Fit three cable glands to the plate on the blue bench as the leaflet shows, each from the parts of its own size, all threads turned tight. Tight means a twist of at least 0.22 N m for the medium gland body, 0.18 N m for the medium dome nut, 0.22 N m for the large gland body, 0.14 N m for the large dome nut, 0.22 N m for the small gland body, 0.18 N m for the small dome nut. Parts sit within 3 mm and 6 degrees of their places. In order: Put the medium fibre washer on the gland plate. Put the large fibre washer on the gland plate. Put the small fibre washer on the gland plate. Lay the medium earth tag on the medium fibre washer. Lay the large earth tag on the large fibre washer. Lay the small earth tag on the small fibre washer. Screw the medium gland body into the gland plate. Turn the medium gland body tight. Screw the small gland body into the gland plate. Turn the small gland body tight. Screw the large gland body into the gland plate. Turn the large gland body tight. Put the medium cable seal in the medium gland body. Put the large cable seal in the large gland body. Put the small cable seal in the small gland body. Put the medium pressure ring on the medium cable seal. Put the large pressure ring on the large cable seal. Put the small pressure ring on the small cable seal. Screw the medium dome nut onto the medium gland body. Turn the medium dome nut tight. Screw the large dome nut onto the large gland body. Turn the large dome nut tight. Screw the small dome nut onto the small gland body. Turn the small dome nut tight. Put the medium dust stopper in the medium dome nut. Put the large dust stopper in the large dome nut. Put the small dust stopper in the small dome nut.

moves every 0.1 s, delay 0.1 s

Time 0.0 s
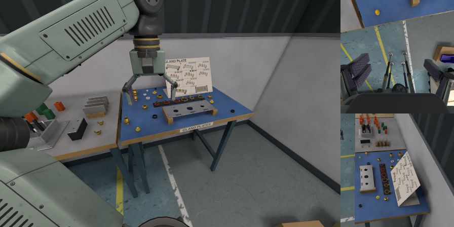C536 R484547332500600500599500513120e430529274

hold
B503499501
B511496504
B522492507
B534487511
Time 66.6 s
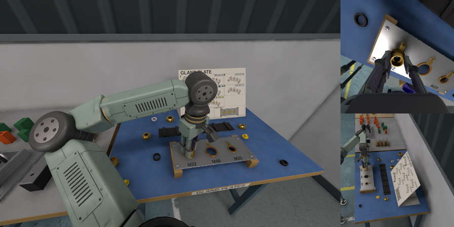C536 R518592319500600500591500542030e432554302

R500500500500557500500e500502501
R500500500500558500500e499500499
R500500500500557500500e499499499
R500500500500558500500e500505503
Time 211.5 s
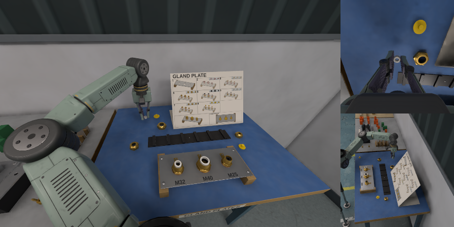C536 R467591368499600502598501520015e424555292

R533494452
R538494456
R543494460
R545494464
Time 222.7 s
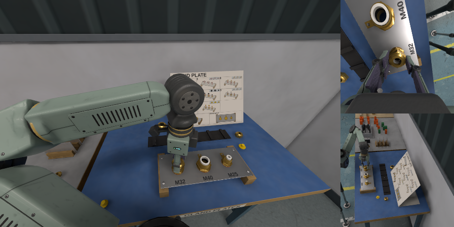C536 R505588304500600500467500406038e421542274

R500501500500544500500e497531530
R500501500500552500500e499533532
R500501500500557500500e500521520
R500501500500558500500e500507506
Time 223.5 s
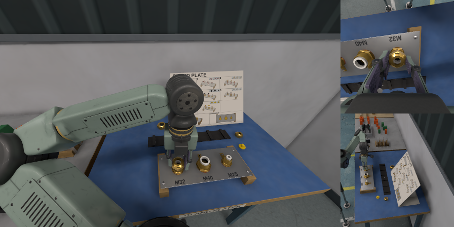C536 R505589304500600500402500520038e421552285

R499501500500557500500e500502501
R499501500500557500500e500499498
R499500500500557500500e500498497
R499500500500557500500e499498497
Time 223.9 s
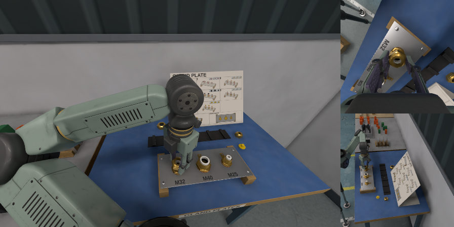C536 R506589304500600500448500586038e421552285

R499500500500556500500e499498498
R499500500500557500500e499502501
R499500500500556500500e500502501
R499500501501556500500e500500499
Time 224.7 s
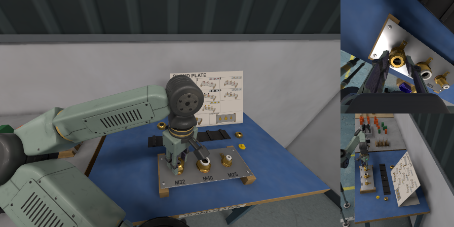C536 R505589304500600500593500538038e421553285

R499500501501557500500e500501500
R500500501501556500500e500498498
R500500501501557500500e500497497
R500500501500556500500e500501501
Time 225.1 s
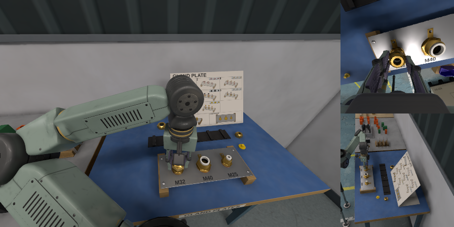C536 R505589304500600500595500468038e421553285

R500500501500556500500e501512511
R501500501500554500500e502513513
R501500501500534500500
hold
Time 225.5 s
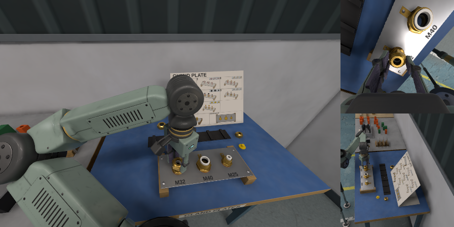C536 R505589304499600500553500415038e421557289

R501500501500502499500
hold
hold
R501500501500494499511
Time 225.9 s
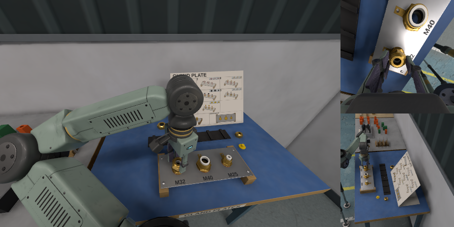C536 R505589304500600500551500414038e421557289

R501500501500487499500e498489489
R500500500500477500500
R500499500500468500500
R500500500500457500500e499471472
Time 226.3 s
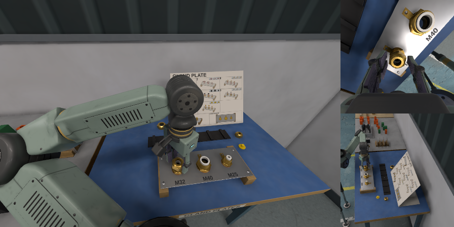C536 R506589304500600500579500438049e421551283

R500500500500448500500
R500500499500445500500e501480479
R500500500500443500500e500495494
R500500501500443499500e499504502
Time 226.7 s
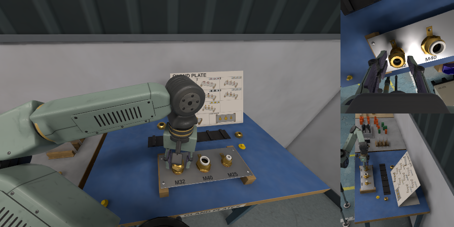C536 R505589304500600500600500503049e421542275

R500500500500443500500e499503502
R500500500500444500500e500499499
R500500500500444500500e501496497
R500500500500442500500e500498498
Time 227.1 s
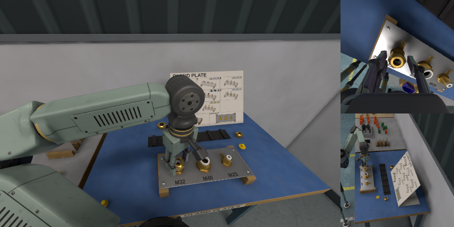C536 R505589304500600500566500575049e421542274

R500500500500444500500e500501500
R500500500500443500500e500502502
R500500500500443500500e500502502
R500500500500444500500e500502502
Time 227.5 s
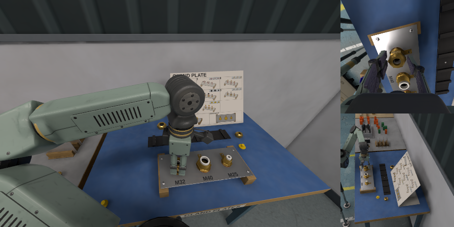C536 R505589304500600500480500598049e421542275

R500500500500444500500e500502502
R500500500500444500500e500501501
R500500500500443500500e500498498
R500500500500444500500e500497498
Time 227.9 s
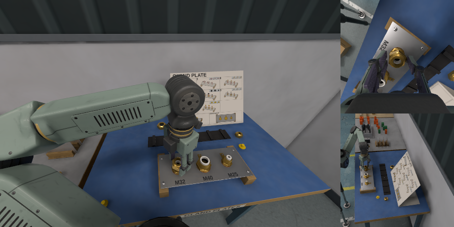C536 R505589304500600500421500561049e421542275

R500500500500444500500e500499500
R500500500500443500500e500502502
R500500500500443500500e500502501
R500500500500444500500e500502501
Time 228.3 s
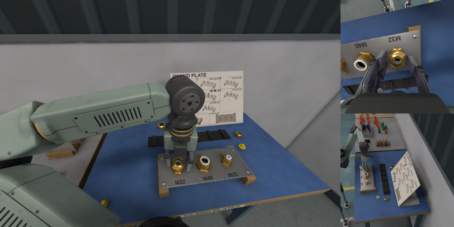C536 R505589304500600500401500485049e421542275

R500500500500443500500e499502501
R500500500500443500500e500497497
R500500500500447500500e501494495
R500500500500467500500
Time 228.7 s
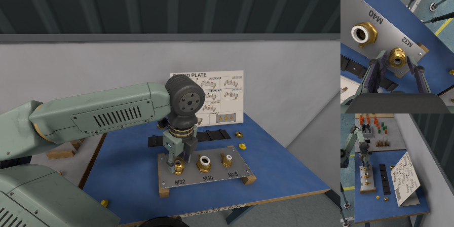C536 R505589304500600500442500419049e421541274

R500500500500487500500
hold
hold
R500500500500506500485
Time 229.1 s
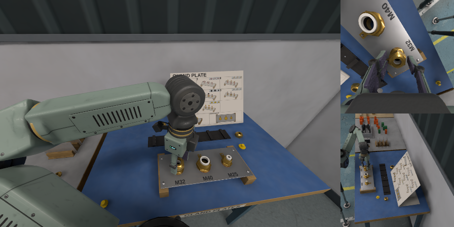C536 R505589304500600500452500413049e422540273

R500500500500513500500
R500500500500522500500e497518517
R500500500500531500500
R500500500500543500500
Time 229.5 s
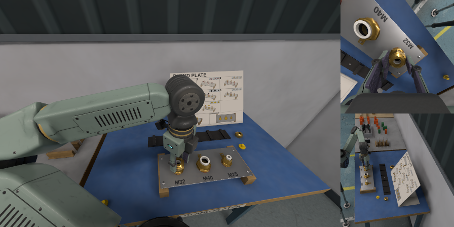C536 R505589304500600500428500430038e421547279

R500500500500552500500e500523522
R500500500500556500500e500511510
R500500500500556500494e500501501
R500500500500556500500e500502501
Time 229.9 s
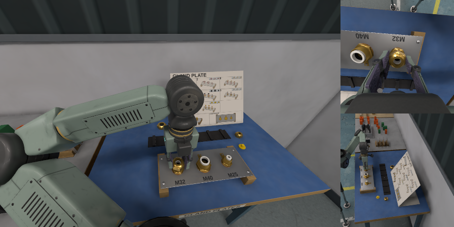C536 R505589304500600500401500510038e421553285

R500500500500557500500e500501501
R500500500500557500500e500500500
R500500500500557500500e500498498
R500500500500557500500e500497497
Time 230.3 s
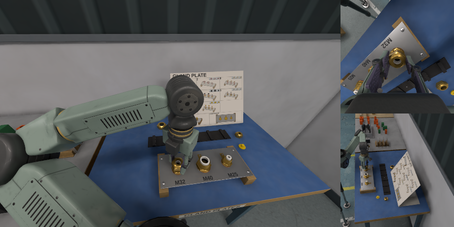C536 R505589304500600500432500573038e421553285

R500500500500556500500e500497497
R500500500500556500500e500503503
R500500500500557500500e500504504
R500500500500557500500e500501501
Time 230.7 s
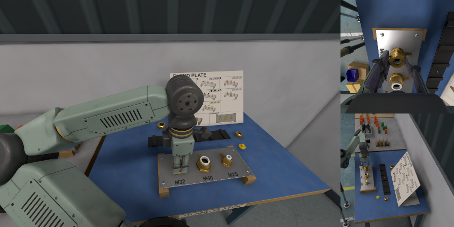C536 R505589304500600500507500600038e421553285

R500500500500556500500e500498498
R500500501500556500500e500498498
R500500500500557500500e499498498
R500500500501558500500e500501501
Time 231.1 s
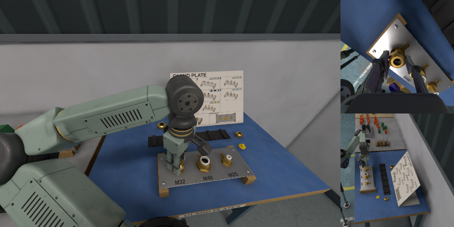C536 R505589304500600500577500564038e421553284

R500500500500557500500e500503503
R500500501500557500500e499502501
R500500501500557500500e500499499
R500500500500557500500e500498498
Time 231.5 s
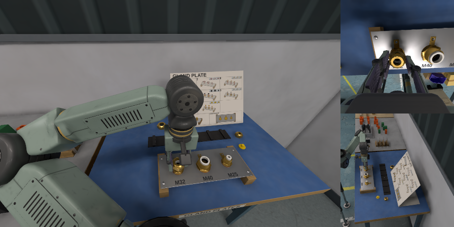C536 R505589304500600500599500488038e421553285

R500500500500557500500e499498498
R500500500500556500500e501511510
R500500500500552500500
R500500500500535500500e504522520
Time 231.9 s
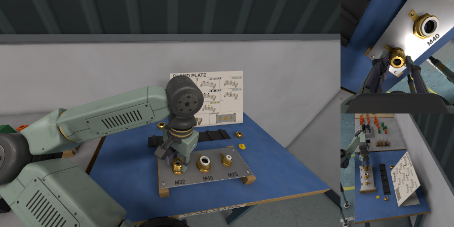C536 R505589304500600500560500420038e421558289

R500500500500513500500
hold
hold
R500500500500494500511
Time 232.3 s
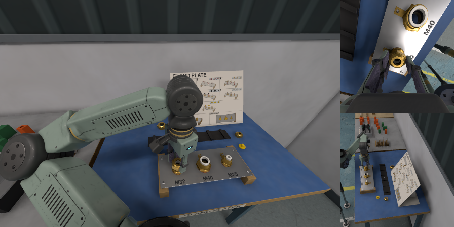C536 R505589304500600500551500414038e422560291

R500500500500487500500
R500500500500478500500
R500500500500469500500e496477478
R500500500500457500500
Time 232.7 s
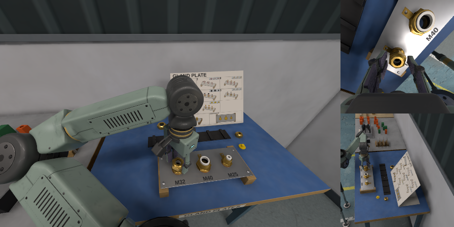C536 R505589304500600500574500433049e421554286

R500500500500449500500e499464465
R500500500500445499500e501471471
R500499500501443499500e500487485
R500500500500443500500e500498498
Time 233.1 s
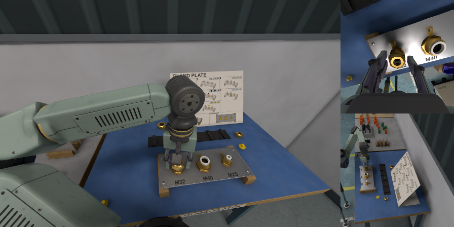C536 R505589304500600500600500502049e421543275

R500500500500443500500e501497497
R500500500500444500500e501496496
R500500500500444500500e500499499
R500500500500444500500e499502502
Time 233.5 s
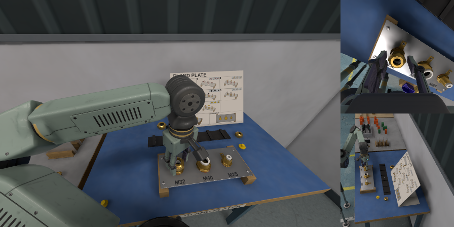C536 R505589304500600500566500575049e421542274

R500500500500444500500e499502502
R500500500500443500500e499502501
R500500500500442500500e499503502
R500500500500444500500e499503502
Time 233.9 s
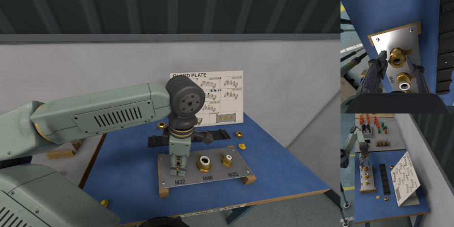C536 R505589304500600500492500600049e421542275

R500500500500443500500e500499499
R500500500500443500500e500496496
R500500500500443500500e500498498
R500500500500443500500e499501500
